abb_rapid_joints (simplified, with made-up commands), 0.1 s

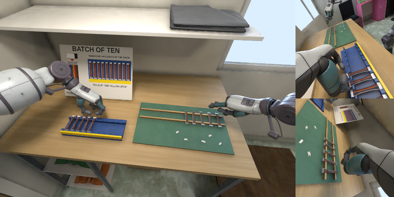R joints 60 83 -57 117 67 -23 -20, 639 -388 91, 41 -10 -91, 58 80 17, 0, tips 45 96 117, 41 136 149, 8 49 80. L joints 84 55 -72 89 111 -74 -63, 656 274 51, -19 1 -98, 0 100 1, 6, tips 24 -39 133, 26 -77 135, 9 -54 93. Torso joints 469. Base. Head 0 46. Camera 203 0 631, 70 0 -72, 0 -100 0
T_ROB_R: MoveAbsJ [59.7,82.9,-57.1,117.4,66.5,-22.8,-19.6], v10, fine, tool0;
T_ROB_R: g_MoveTo 0.0;
T_ROB_R: Set_thumb [44.5,95.9,117.1];
T_ROB_R: Set_index [40.5,136.2,149.3];
T_ROB_R: Set_middle [7.7,49.4,80.4];
T_ROB_L: MoveAbsJ [84.3,55.5,-72.0,88.6,111.3,-73.6,-62.8], v10, fine, tool0;
T_ROB_L: g_MoveTo 6.3;
T_ROB_L: Set_thumb [23.9,-38.9,132.8];
T_ROB_L: Set_index [26.3,-77.4,135.4];
T_ROB_L: Set_middle [8.9,-54.0,92.8];
Set_torso [469.4];
Set_base [0.0,0.0,0.0];
Set_head [-0.1,45.7];

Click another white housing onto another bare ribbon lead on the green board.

T_ROB_R: Set_thumb [44.5,96.3,117.6];
T_ROB_R: Set_index [40.7,136.8,149.2];
T_ROB_R: Set_middle [7.7,49.4,80.3];
T_ROB_L: MoveAbsJ [84.7,55.5,-72.4,89.1,111.4,-73.2,-62.1], v20, fine, tool0;
T_ROB_L: g_MoveTo 9.1;
T_ROB_L: Set_thumb [23.9,-36.9,133.8];
T_ROB_L: Set_index [26.4,-79.4,135.4];
T_ROB_L: Set_middle [8.9,-54.1,92.9];
Set_base [0.1,0.0,0.0];
